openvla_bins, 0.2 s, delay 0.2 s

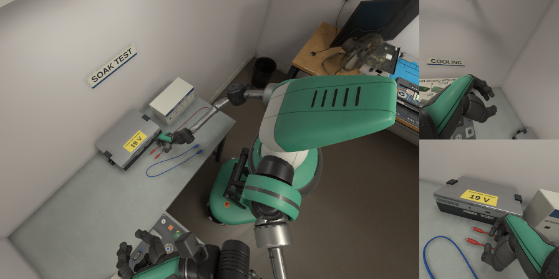R -262 51 1083, -34 66 67, -74 -63 24, 8, tips 18 31 107, 18 63 108, 6 43 74, -10 40 66, -22 39 60. L -160 217 416, -64 -26 72, 65 -68 33, 18, tips 15 -30 125, 23 -64 125, 6 -64 125, -10 -40 66, -21 -39 60. Base. Camera 1059, 4 -41 -91

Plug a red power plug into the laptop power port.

126 131 130 128 128 128 21 128 128 128 128 128 128 128 128 128 128 128 128 128 128 128 128 128 128 128 128 128 50 128 128 128 128 128 128 128 128 128 128 128 128 128 128 128 128 128 128
